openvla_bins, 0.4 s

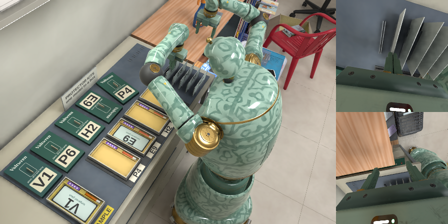R 193 -411 1531, -11 61 78, 87 44 -22, 75. L 20 -226 1447, -13 60 79, 86 46 -21, 0. Base. Camera 1898, 11 -61 -78

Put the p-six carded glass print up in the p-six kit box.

128 128 128 128 128 128 173 133 97 85 128 128 128 1 128 128 128
